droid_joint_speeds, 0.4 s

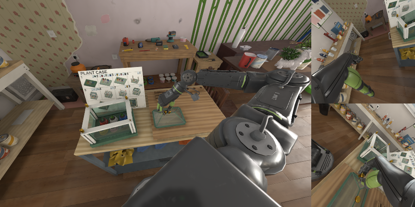R joints 91 94 -103 122 112 -54 -50, 326 -316 166, -1 0 -100, 39 92 0, 7, tips 14 36 124, 24 58 125, 7 58 126, -10 42 59, -21 41 54. L joints 69 124 -49 132 105 -63 15, 277 425 345, 0 0 -100, -100 0 0, 96, tips 15 12 123, 21 -106 124, 4 -106 125, -13 -107 122, -28 -104 102. Torso joints 457. Base. Head -39 48. Camera 81 -50 625, 53 -42 -74, -63 -78 0

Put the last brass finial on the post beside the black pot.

[0.20, -0.67, -0.10, 0.13, -0.42, 0.23, 0.96, 1.00, 0.000, 0.000, 0.000, 0.000, 0.000, 0.000, 0.000, 0.000, 0.000, 0.000, 0.000, 0.000, 0.000, 0.000, 0.000, 0.00, 0.00, 0.00, 0.00, 0.00, 0.00, 0.00, 0.00, 0.000, 0.000, 0.000, 0.000, 0.000, 0.000, 0.000, 0.000, 0.000, 0.000, 0.000, 0.000, 0.000, 0.000, 0.000, 0.000, 0.000, 0.000, 0.000, 0.00, 0.00]
